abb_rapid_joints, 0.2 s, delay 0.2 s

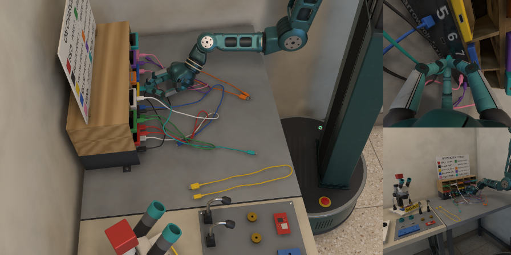R joints -7 4 88 42 -59 20, 584 131 42, 91 17 -37, 35 -78 52, 1, tips 0 -9 154, 7 4 152, -9 5 153. Torso joints 654. Base. Camera 245 1081 1058, 13 -61 -78, -99 -14 -6
MoveAbsJ [-6.6,4.0,87.8,42.0,-58.7,20.0], vmax, fine, tool0;
g_MoveTo 1.5;
Set_thumb [0.0,-8.6,153.5];
Set_index [6.9,4.0,152.3];
Set_middle [-9.1,5.3,153.5];
Set_torso [654.0];
Set_base [0.0,0.0,0.0];

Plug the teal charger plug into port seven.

MoveAbsJ [-6.7,5.5,86.0,42.2,-58.1,19.6], vmax, fine, tool0;
g_MoveTo 0.1;
Set_thumb [0.0,-8.1,151.0];
Set_index [7.9,4.0,152.3];
Set_middle [-5.2,2.8,151.0];
Set_base [0.1,0.0,0.0];
